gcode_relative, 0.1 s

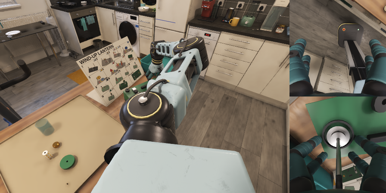R 81 -774 100, 4 -7 -100, 86 51 0, 60, tips 19 -37 131, 19 39 131, -19 29 131, -19 -29 131. L 328 226 345, 0 0 -100, 0 -100 0, 112, tips 19 66 131, 19 -66 131, -19 -66 131, -19 66 131. Base. Head -83 44. Camera 61 -83 622, 9 -71 -69, -99 -12 0

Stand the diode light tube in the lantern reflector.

T1 G91 G1 X0.0 Y0.0 Z0.0 A0.0 B0.0 C0.0 S50.8
